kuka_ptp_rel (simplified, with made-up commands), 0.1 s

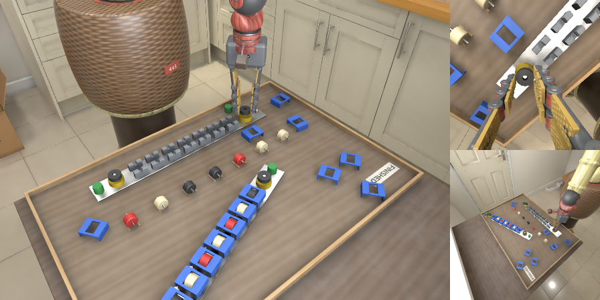R joints 2 16 48 97 0 19 -123, 488 -14 59, 0 0 -100, -86 -51 0, 28. Torso joints 367. Base. Camera 940 -641 599, -48 57 -67, 78 63 -2

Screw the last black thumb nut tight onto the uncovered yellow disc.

PTP_REL {A1 -0.01, A2 0.24, A3 -0.04, A4 -0.16, A5 0.06, A6 0.03, A7 11.33}
GRIP(17.8)
